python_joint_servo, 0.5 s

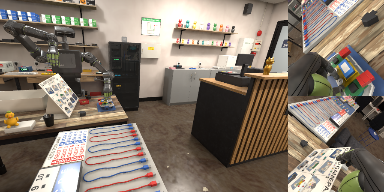R joints 142 24 -114 116 95 -69 87, 424 -44 1107, 0 0 -100, 100 0 0, 96, tips 15 -12 123, 21 106 124, 4 106 125, -13 107 122, -28 104 102. L joints 33 42 -26 89 43 -68 10, 564 315 804, -1 1 -100, -99 16 1, 5, tips 18 -33 124, 16 -63 124, 7 -44 63, -10 -42 56, -22 -41 51. Torso joints 380. Base. Camera 1747 139 1244, -86 40 -32, 41 91 4
right.servo_j([2.481, 0.422, -1.987, 2.017, 1.667, -1.197, 1.526])
right.gripper.move(0.096)
right.move_thumb(0.015, -0.012, 0.123)
right.move_index(0.021, 0.106, 0.124)
right.move_middle(0.004, 0.106, 0.125)
right.move_ring(-0.013, 0.107, 0.122)
right.move_little(-0.028, 0.104, 0.102)
left.servo_j([0.575, 0.724, -0.446, 1.559, 0.751, -1.190, 0.172])
left.gripper.move(0.005)
left.move_thumb(0.018, -0.033, 0.124)
left.move_index(0.016, -0.063, 0.124)
left.move_middle(0.007, -0.044, 0.063)
left.move_ring(-0.010, -0.042, 0.056)
left.move_little(-0.022, -0.041, 0.051)
torso.move(0.380)
base.move(0.000, 0.000, 0.000)

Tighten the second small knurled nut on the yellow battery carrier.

right.servo_j([2.481, 0.421, -1.987, 2.016, 1.666, -1.196, 1.526])
left.servo_j([0.556, 0.649, -0.451, 1.638, 0.439, -1.342, 0.606])
left.gripper.move(0.000)
left.move_thumb(0.017, -0.049, 0.119)
left.move_index(0.017, -0.052, 0.121)
left.move_middle(0.006, -0.043, 0.069)
left.move_ring(-0.010, -0.040, 0.061)
left.move_little(-0.021, -0.039, 0.056)
